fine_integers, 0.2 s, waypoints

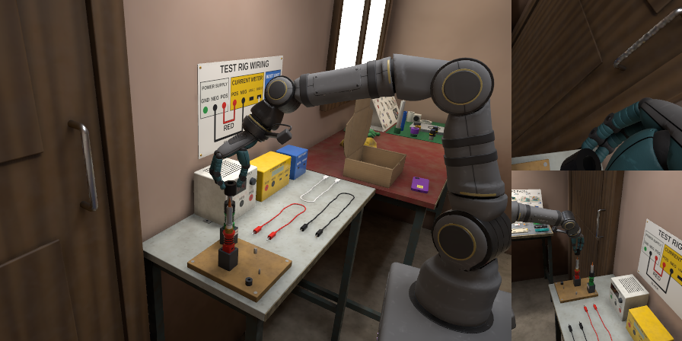R 531 36 231, 0 0 -100, 85 53 0, 21, tips 13 21 104, 20 55 106, 5 55 105. Base. Camera 206 676 559, 36 -85 -38, -91 -40 5
53086,3641,23089,-15213,-27480,80,2128,1280,2105,10408,1982,5518,10559,511,5469,10529,0,0,0

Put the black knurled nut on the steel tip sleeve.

53132,3707,20423,-14598,-27843,-56,737,1292,2591,10312,1933,5231,10499,510,5256,10466,5,44,2
